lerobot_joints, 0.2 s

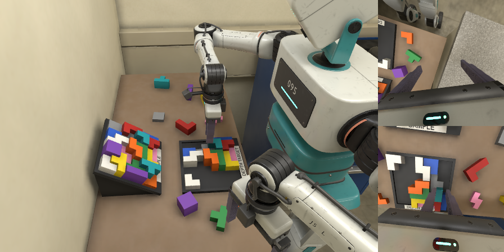R joints 81 44 -84 131 85 -93 -85, 322 -145 70, 0 0 -100, -15 -99 0, 31. L joints 96 72 -85 132 98 -97 80, 329 282 138, 0 0 -100, -34 94 0, 128. Torso joints 381. Base. Camera 526 560 778, -13 -73 -67, -99 17 1
{"right_j1.pos": 81.1, "right_j2.pos": 44.4, "right_j3.pos": -84.3, "right_j4.pos": 131.3, "right_j5.pos": 84.7, "right_j6.pos": -93.5, "right_j7.pos": -85.2, "right_grip.pos": 24, "left_j1.pos": 96.0, "left_j2.pos": 72.0, "left_j3.pos": -85.1, "left_j4.pos": 131.5, "left_j5.pos": 98.5, "left_j6.pos": -96.8, "left_j7.pos": 80.2, "left_grip.pos": 100, "t1.pos": 381.1, "forward.pos": 0.0, "left.pos": 0.0, "turn_left.pos": 0.0}

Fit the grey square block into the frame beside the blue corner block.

{"right_j1.pos": 80.8, "right_j2.pos": 48.9, "right_j3.pos": -83.3, "right_j4.pos": 128.7, "right_j5.pos": 85.0, "right_j6.pos": -93.3, "right_j7.pos": -80.7, "right_grip.pos": 29, "left_j1.pos": 96.0, "left_j2.pos": 71.9, "left_j3.pos": -85.1, "left_j4.pos": 131.5, "left_j5.pos": 98.5, "left_j6.pos": -96.8, "left_j7.pos": 80.2, "left_grip.pos": 100, "t1.pos": 381.1, "forward.pos": -0.1, "left.pos": 0.0, "turn_left.pos": 0.0}
